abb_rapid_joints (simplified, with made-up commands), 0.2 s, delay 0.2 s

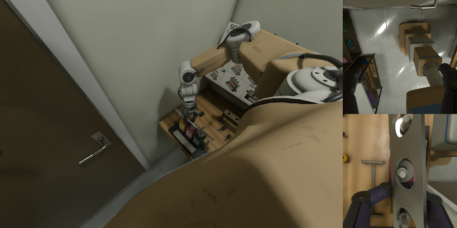R joints 81 48 -119 99 -65 0 50, 272 -358 982, -24 0 -97, 0 100 0, 0, tips 0 -9 145, 0 1 142. L joints 142 21 -121 96 -84 56 -118, 332 230 1364, -18 0 -98, 0 -100 0, 126, tips 0 75 146, 0 -74 147. Torso joints 726. Base. Head -40 55. Camera 71 -48 1585, 44 -37 -82, -64 -77 0
T_ROB_R: MoveAbsJ [81.4,47.9,-118.7,99.2,-64.6,-0.5,50.4], v10, fine, tool0;
T_ROB_R: g_MoveTo 0.0;
T_ROB_R: Set_thumb [0.0,-9.1,144.8];
T_ROB_R: Set_index [0.0,1.3,141.6];
T_ROB_L: MoveAbsJ [142.5,20.7,-121.0,96.2,-84.2,56.1,-118.4], v10, fine, tool0;
T_ROB_L: g_MoveTo 126.1;
T_ROB_L: Set_thumb [0.0,74.6,146.0];
T_ROB_L: Set_index [0.0,-74.0,146.6];
Set_torso [726.4];
Set_base [0.0,0.0,0.0];
Set_head [-40.0,54.9];

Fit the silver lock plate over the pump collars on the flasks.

T_ROB_R: MoveAbsJ [81.7,48.1,-118.6,99.5,-64.9,-0.3,50.5], v10, fine, tool0;
T_ROB_R: g_MoveTo 28.4;
T_ROB_R: Set_thumb [0.0,-27.4,145.6];
T_ROB_R: Set_index [0.0,26.1,145.1];
Set_base [0.2,0.1,0.0];
